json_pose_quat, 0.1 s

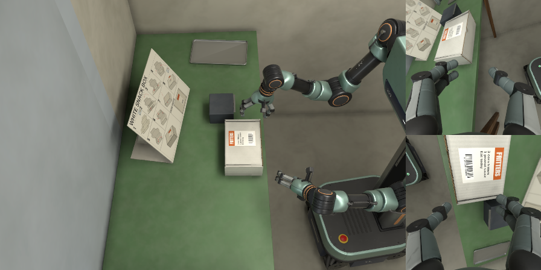R 556 -249 942, 25 -3 -97, 95 -18 25, 82, tips 0 -50 146, 12 49 146, -12 49 146. L 492 54 920, 25 -76 -60, -87 10 -48, 56, tips 0 37 145, 12 -35 146, -12 -36 147. Base. Camera 841 764 2368, -3 -55 -83, -99 15 -6
{"right": {"position": [0.556, -0.249, 0.942], "rotation": [0.094, 0.762, 0.635, 0.087], "gripper": 0.082, "thumb": [0.000, -0.050, 0.146], "index": [0.012, 0.049, 0.146], "middle": [-0.012, 0.049, 0.146]}, "left": {"position": [0.492, 0.054, 0.920], "rotation": [0.134, 0.518, -0.728, 0.428], "gripper": 0.056, "thumb": [0.000, 0.037, 0.145], "index": [0.012, -0.035, 0.146], "middle": [-0.012, -0.036, 0.147]}, "base": [0.000, 0.000, 0.000]}

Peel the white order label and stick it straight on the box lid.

{"right": {"position": [0.537, -0.266, 0.958], "rotation": [0.123, 0.757, 0.633, 0.106]}, "left": {"position": [0.492, 0.054, 0.919], "rotation": [0.134, 0.519, -0.728, 0.428], "gripper": 0.055}}
